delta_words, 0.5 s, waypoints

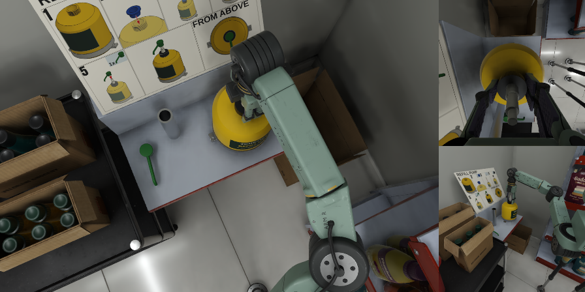R 65 809 263, 1 100 1, 38 1 -92, 50. Base. Camera 1005, 0 98 20, 100 0 0

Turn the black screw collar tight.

R left 1 near 1 cw 2 open 12 B500500500
